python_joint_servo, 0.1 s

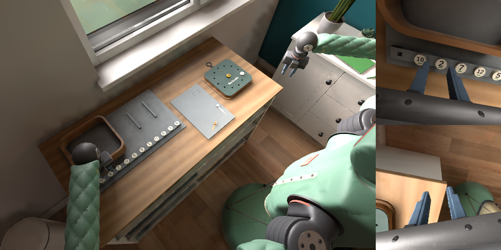R joints 99 99 -97 136 -90 92 107, 455 -511 90, 0 0 -100, -94 -34 0, 30. L joints 102 70 -107 104 -87 83 29, 726 494 64, 0 -1 -100, -8 -100 1, 33. Torso joints 525. Base. Camera 302 452 968, 32 -36 -88, -73 -69 1
right.servo_j([1.731, 1.719, -1.700, 2.366, -1.571, 1.601, 1.874])
right.gripper.move(0.030)
left.servo_j([1.787, 1.222, -1.872, 1.817, -1.513, 1.450, 0.499])
left.gripper.move(0.033)
torso.move(0.525)
base.move(0.000, 0.000, 0.000)

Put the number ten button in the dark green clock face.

left.servo_j([1.762, 1.244, -1.871, 1.779, -1.529, 1.436, 0.442])
